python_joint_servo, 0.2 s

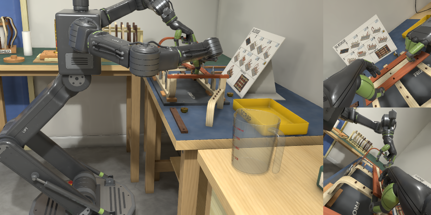R joints 78 56 -77 90 145 -61 -72, 476 -142 962, 1 50 -87, 0 87 50, 24, tips 17 19 106, 16 74 107, 6 43 74, -10 41 66, -21 39 59. L joints 115 27 -98 112 73 -72 85, 474 10 1014, 4 -11 -99, -99 12 -5, 36, tips 15 -21 125, 24 -72 125, 6 -72 125, -10 -40 66, -21 -39 60. Torso joints 341. Base. Camera 108 -1483 1264, 17 93 -33, 99 -17 4
right.servo_j([1.369, 0.975, -1.339, 1.567, 2.524, -1.071, -1.261])
right.gripper.move(0.024)
right.move_thumb(0.017, 0.019, 0.106)
right.move_index(0.016, 0.074, 0.107)
right.move_middle(0.006, 0.043, 0.074)
right.move_ring(-0.010, 0.041, 0.066)
right.move_little(-0.021, 0.039, 0.059)
left.servo_j([2.001, 0.475, -1.709, 1.954, 1.268, -1.265, 1.484])
left.gripper.move(0.036)
left.move_thumb(0.015, -0.021, 0.125)
left.move_index(0.024, -0.072, 0.125)
left.move_middle(0.006, -0.072, 0.125)
left.move_ring(-0.010, -0.040, 0.066)
left.move_little(-0.021, -0.039, 0.060)
torso.move(0.341)
base.move(0.000, 0.000, 0.000)

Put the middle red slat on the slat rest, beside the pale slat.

right.servo_j([1.376, 0.975, -1.337, 1.568, 2.524, -1.074, -1.254])
right.move_thumb(0.016, 0.019, 0.106)
right.move_middle(0.006, 0.044, 0.073)
right.move_little(-0.021, 0.039, 0.060)
left.servo_j([1.982, 0.359, -1.749, 1.930, 1.207, -1.309, 1.675])
left.move_middle(0.006, -0.073, 0.125)
left.move_little(-0.021, -0.039, 0.059)
